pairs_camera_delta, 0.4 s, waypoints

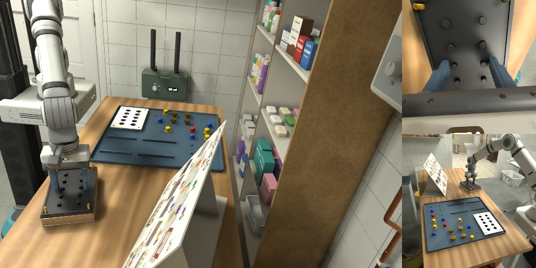R -357 142 808, -10 86 50, -97 4 -26, 63. Base. Camera 614, 10 -86 -50

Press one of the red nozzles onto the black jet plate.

position x=+42 y=-56 z=+4 rotation rx=+0.0 ry=-0.1 rz=+0.1
